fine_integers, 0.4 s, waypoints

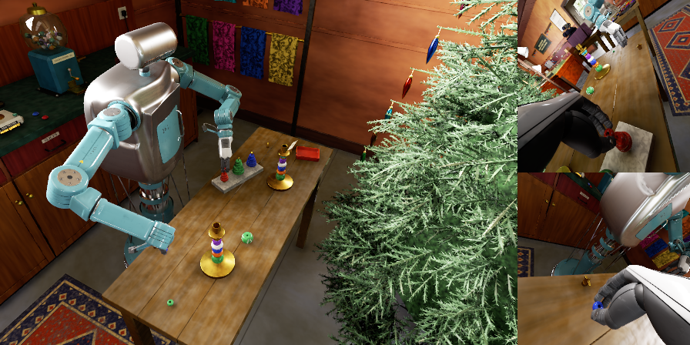R 291 -451 64, 0 0 -100, -40 92 0, 11, tips 15 33 125, 24 59 126, 6 59 125. L 377 -13 102, 0 0 -100, -43 90 0, 12, tips 15 -33 124, 24 -60 125, 6 -60 125. Base. Camera 704 -1074 1010, -12 76 -64, 98 21 6
29054,-45080,6403,-6448,30712,8,1131,1462,3276,12468,2358,5878,12594,593,5935,12497,37736,-1270,10235,-6862,30612,10,1163,1530,-3339,12368,2355,-6038,12537,594,-5967,12483,0,0,0

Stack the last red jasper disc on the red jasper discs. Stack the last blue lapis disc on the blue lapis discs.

29010,-45160,6352,-6450,30712,8,0,1451,3620,12371,2358,5632,12444,593,5787,12447,37738,-1269,9596,-6812,30604,-24,0,1588,-3873,12228,2344,-5859,12407,592,-5741,12398,-3,18,1
